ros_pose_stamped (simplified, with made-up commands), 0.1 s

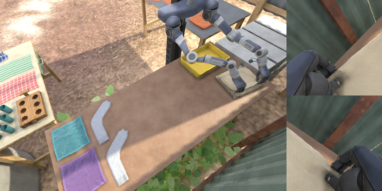R 753 1 864, 16 5 -99, 99 2 16, 0, tips 23 44 122, 22 60 127, 5 55 125, -13 50 122, -27 52 110. L 779 199 865, 14 -9 -99, -95 26 -16, 0, tips 21 -46 121, 21 -63 126, 4 -57 125, -13 -51 122, -28 -54 109. Base. Camera 1015 -960 1959, -50 20 -84, 50 86 -9
right_pose: {position: {x: 0.7529, y: 0.0014, z: 0.8640}, orientation: {x: 0.695, y: 0.714, z: 0.074, w: 0.038}}
right_gripper: {position: 0.0000}
right_thumb: {thumb_x: 0.0233, thumb_y: 0.0435, thumb_z: 0.1218}
right_index: {index_x: 0.0220, index_y: 0.0605, index_z: 0.1271}
right_middle: {middle_x: 0.0054, middle_y: 0.0552, middle_z: 0.1251}
right_ring: {ring_x: -0.0129, ring_y: 0.0498, ring_z: 0.1219}
right_little: {little_x: -0.0273, little_y: 0.0516, little_z: 0.1095}
left_pose: {position: {x: 0.7790, y: 0.1988, z: 0.8650}, orientation: {x: -0.603, y: 0.793, z: -0.078, w: 0.028}}
left_gripper: {position: 0.0000}
left_thumb: {thumb_x: 0.0210, thumb_y: -0.0464, thumb_z: 0.1210}
left_index: {index_x: 0.0213, index_y: -0.0629, index_z: 0.1265}
left_middle: {middle_x: 0.0045, middle_y: -0.0573, middle_z: 0.1253}
left_ring: {ring_x: -0.0127, ring_y: -0.0514, ring_z: 0.1216}
left_little: {little_x: -0.0280, little_y: -0.0538, little_z: 0.1090}
base: {forward: 0.0000, left: 0.0000, turn_left: 0.000}

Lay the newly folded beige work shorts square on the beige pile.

right_pose: {position: {x: 0.7604, y: 0.0001, z: 0.8595}, orientation: {x: 0.696, y: 0.713, z: 0.076, w: 0.039}}
right_thumb: {thumb_x: 0.0204, thumb_y: 0.0738, thumb_z: 0.1045}
right_index: {index_x: 0.0191, index_y: 0.0333, index_z: 0.1147}
right_middle: {middle_x: 0.0051, middle_y: 0.0446, middle_z: 0.1196}
right_ring: {ring_x: -0.0127, ring_y: 0.0501, ring_z: 0.1215}
right_little: {little_x: -0.0272, little_y: 0.0515, little_z: 0.1095}
left_pose: {position: {x: 0.7874, y: 0.1978, z: 0.8603}, orientation: {x: -0.604, y: 0.793, z: -0.079, w: 0.031}}
left_thumb: {thumb_x: 0.0206, thumb_y: -0.0733, thumb_z: 0.1054}
left_index: {index_x: 0.0200, index_y: -0.0369, index_z: 0.1157}
left_middle: {middle_x: 0.0043, middle_y: -0.0469, middle_z: 0.1197}
left_ring: {ring_x: -0.0127, ring_y: -0.0517, ring_z: 0.1216}
base: {forward: 0.0000, left: -0.0001, turn_left: 0.000}
